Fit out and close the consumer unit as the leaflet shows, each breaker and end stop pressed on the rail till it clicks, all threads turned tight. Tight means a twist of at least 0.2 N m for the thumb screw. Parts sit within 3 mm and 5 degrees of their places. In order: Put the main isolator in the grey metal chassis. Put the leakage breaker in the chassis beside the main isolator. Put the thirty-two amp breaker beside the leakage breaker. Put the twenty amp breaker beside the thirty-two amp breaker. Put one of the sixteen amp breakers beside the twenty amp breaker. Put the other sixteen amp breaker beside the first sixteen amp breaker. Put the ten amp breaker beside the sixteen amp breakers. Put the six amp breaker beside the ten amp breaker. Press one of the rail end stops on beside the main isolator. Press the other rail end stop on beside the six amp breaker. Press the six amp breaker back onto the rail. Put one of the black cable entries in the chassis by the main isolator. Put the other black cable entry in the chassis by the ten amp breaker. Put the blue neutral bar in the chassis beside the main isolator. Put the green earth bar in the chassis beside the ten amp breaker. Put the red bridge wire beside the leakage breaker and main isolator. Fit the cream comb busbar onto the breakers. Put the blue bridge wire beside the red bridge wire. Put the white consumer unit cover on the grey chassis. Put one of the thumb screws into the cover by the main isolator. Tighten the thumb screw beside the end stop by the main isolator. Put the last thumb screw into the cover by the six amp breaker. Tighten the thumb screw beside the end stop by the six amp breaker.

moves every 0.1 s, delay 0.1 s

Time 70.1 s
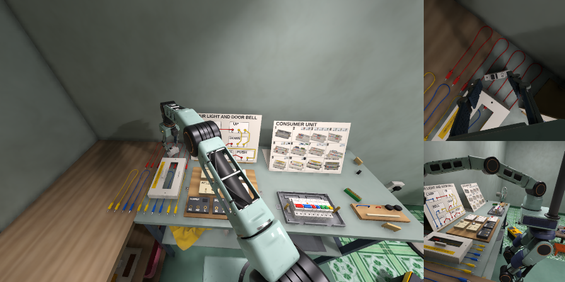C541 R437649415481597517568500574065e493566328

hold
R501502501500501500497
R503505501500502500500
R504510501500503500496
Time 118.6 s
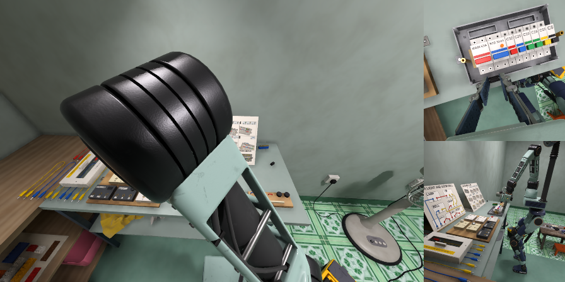C541 R475661323514598516599487490028e489518273

hold
hold
R501503500
R501504500
hold
R501505500
R501506500
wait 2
R501504500
R501501500
hold
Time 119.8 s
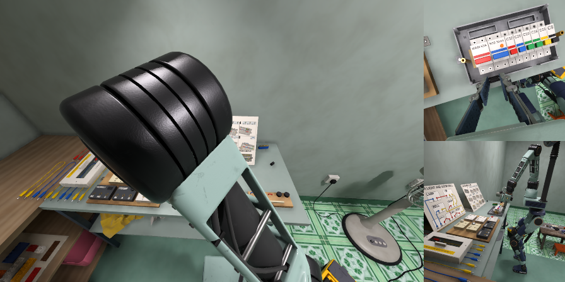C541 R475661323514598516599487490028e489518273

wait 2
R502501500
hold
R501502500
hold
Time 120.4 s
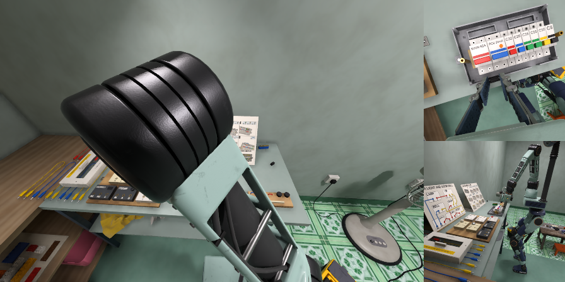C541 R476661323514598516599487490028e488518273

R500501500
hold
hold
R500501500
R500502500
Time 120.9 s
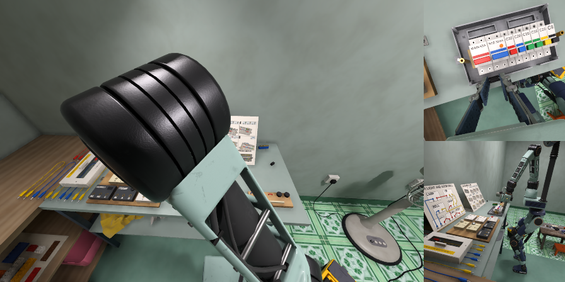C541 R476662323515598516599487490028e488518273

R500502500
R500502500500500500510
R500501500500500500507
hold
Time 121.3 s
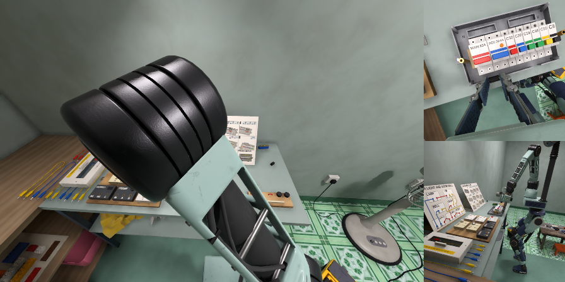C541 R476663323515598516599487490033e488518274

hold
hold
R500497500
R500494500
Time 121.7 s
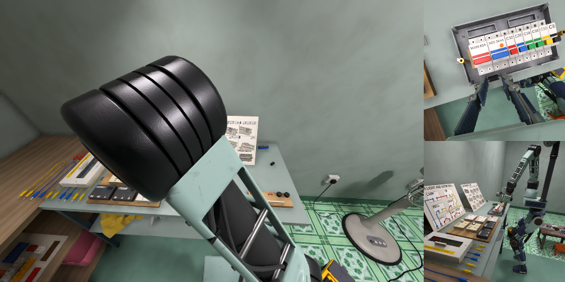C541 R476662323515598516599487490035e488518273

R500493500
R500493500500500500465
hold
hold
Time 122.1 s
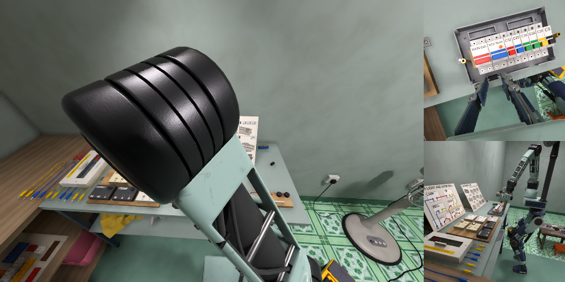C541 R476660323515598516599487490031e490517272

hold
hold
hold
R500500500500500501500
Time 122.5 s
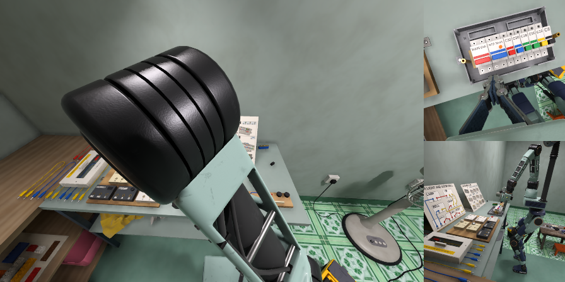C541 R476660323515598516599487490000e490517272

R501501500500499504500
R501502500500499506500
R501503501501499508500
R501503501501499508500
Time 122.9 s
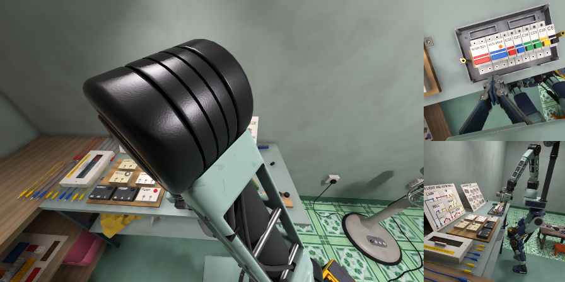C541 R476661323506598517599495491000e494515274

R501504500
R500505500
R500506500
R500506501
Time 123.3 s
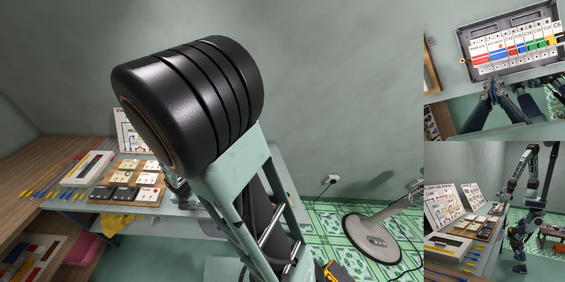C541 R476662323502598517600499492000e495515276

R500507500
R500505500
R500498500
R500491500500500501497
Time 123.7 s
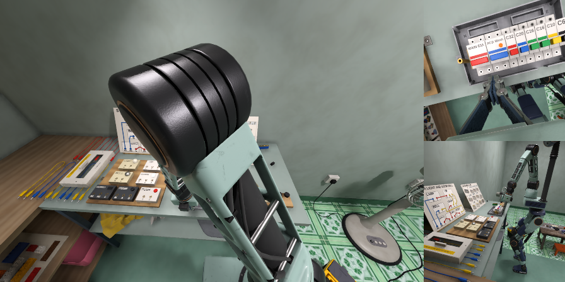C541 R476664323503598517600499492000e494516277

R500489500500500500506
R501488500500500500509
R500481500
R502472501500500500504
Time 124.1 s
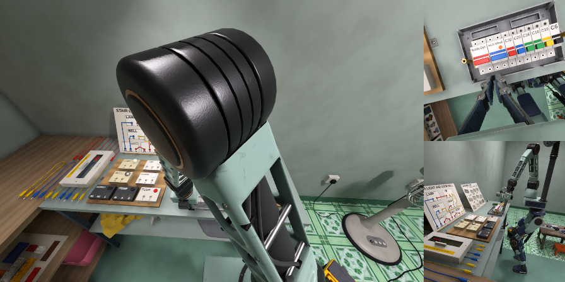C541 R477659323502598517600500492008e497514275

R508468504500498499500
R517470510499497499503
R530479519498496499500
R542490526497494499504
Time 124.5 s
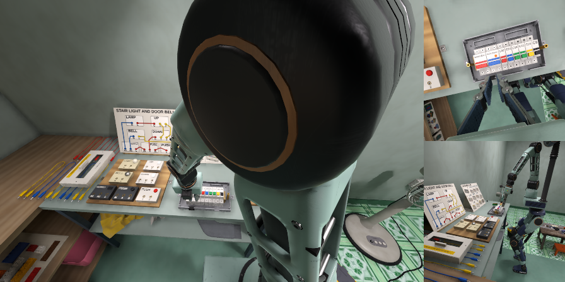C541 R482646326502599517600499495015e509508269

R549497530497493498500
R552499531498493498503
R554500532498492498500
R553500532497492498504
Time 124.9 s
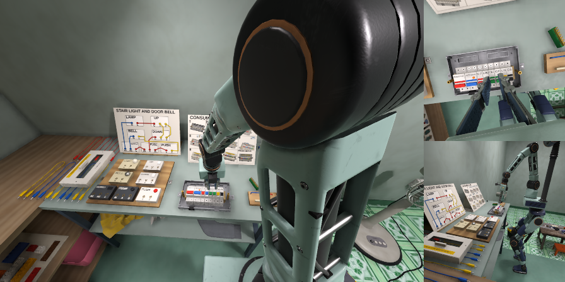C541 R504644339501599512600498506022e517507275

R552500531497492498500
R554500532498492498503e508508525
R553501531498492498500
R552501531498492498504
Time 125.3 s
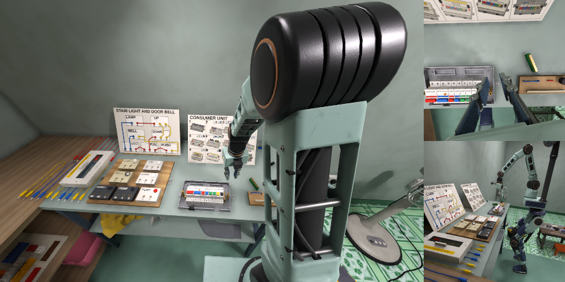C541 R530644354501600507598497519029e524511289

R553500531497492498500
R553500531497492498504
R552501531498492499500
R553502531498492499503
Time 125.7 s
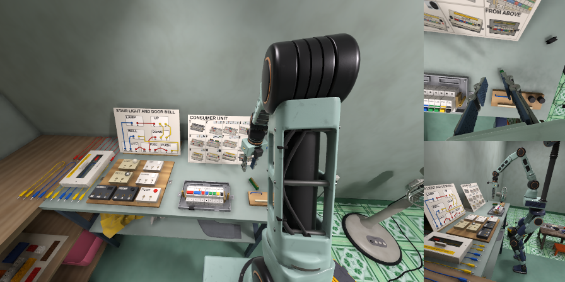C541 R554644367502600503595497532037e532518302

R552506530498493499500
R549511529498493499503
R548517529498493499500
R547522528498493499503
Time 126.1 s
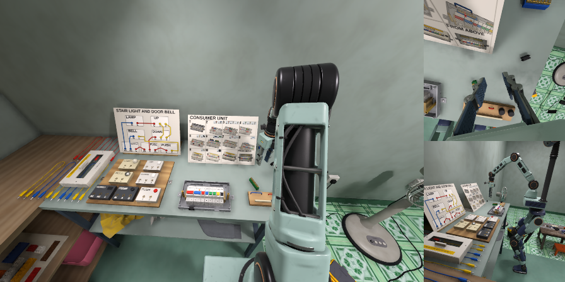C541 R574648379502600499591499541043e541526312

R546523527499493499500
R543522525499494499500
R532516519499495500500
R519510513500497500500
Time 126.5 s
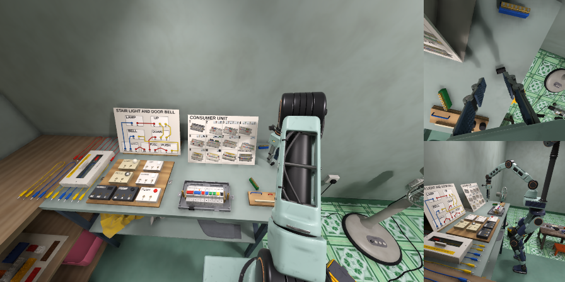C541 R594658390502600495586501551047e556546326

R510504506
hold
R499500500
R499500501
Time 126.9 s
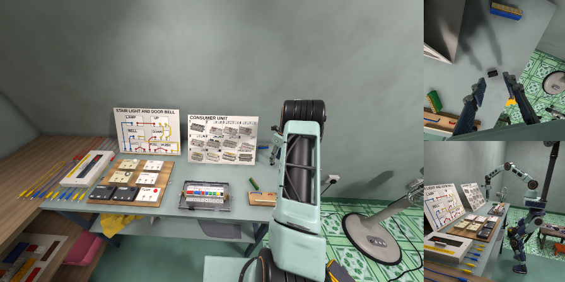C541 R597659392502600495586500551047e558549327

hold
hold
R499502500
R499504500
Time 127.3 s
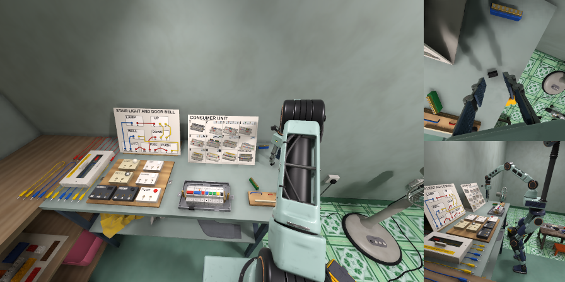C541 R597660392503600496586500551047e557549327

R498508500
R498510500500500500497
R498512500
R498512500
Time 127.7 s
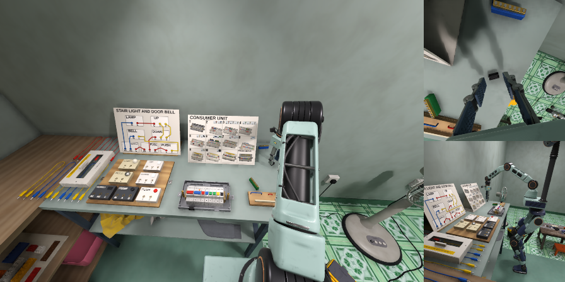C541 R596663392503600496586500551044e557550328

R499510501
R499506501
R500502500
hold
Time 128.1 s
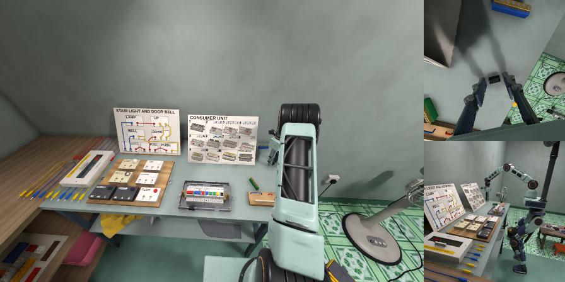C541 R596667392503600496586500551044e558552329

R500500500
R500500500500500500473
hold
hold
hold
